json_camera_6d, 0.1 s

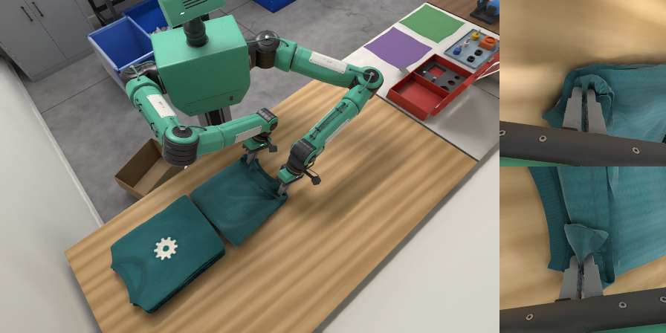R 2 -23 1243, -28 71 65, -72 29 -63, 5. L 126 98 1160, -28 71 65, -72 29 -63, 4. Base. Camera 1900, -7 -51 -86
{"right": {"position": [0.002, -0.023, 1.243], "rotation": [0.633, 0.641, -0.434, -0.723, 0.287, -0.629], "gripper": 0.005}, "left": {"position": [0.126, 0.098, 1.160], "rotation": [0.629, 0.648, -0.430, -0.723, 0.285, -0.629], "gripper": 0.004}, "base": [0.000, 0.000, 0.000]}

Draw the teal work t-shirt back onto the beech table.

{"right": {"position": [0.002, -0.023, 1.243], "rotation": [0.633, 0.641, -0.434, -0.723, 0.288, -0.628], "gripper": 0.007}, "left": {"position": [0.125, 0.100, 1.161], "rotation": [0.629, 0.648, -0.430, -0.724, 0.285, -0.628], "gripper": 0.006}, "base": [0.000, 0.000, 0.000]}
